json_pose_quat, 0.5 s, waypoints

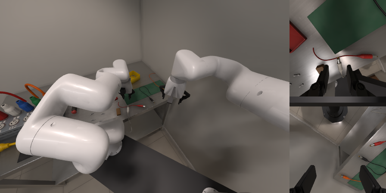R 388 52 208, 0 0 -100, 0 100 0, 89. L 361 375 108, 0 -1 -100, 35 -94 1, 39. Camera -30 34 652, 61 29 -74, 43 -90 0
{"right": {"position": [0.388, 0.052, 0.208], "rotation": [0.001, 0.000, -1.000, 0.000], "gripper": 0.089}, "left": {"position": [0.361, 0.375, 0.108], "rotation": [0.004, 0.984, 0.180, -0.001], "gripper": 0.039}}

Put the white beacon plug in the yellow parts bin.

{"right": {"rotation": [0.000, 0.000, -1.000, 0.000]}, "left": {"position": [0.314, 0.348, 0.088], "rotation": [0.001, 0.963, 0.270, 0.002]}}
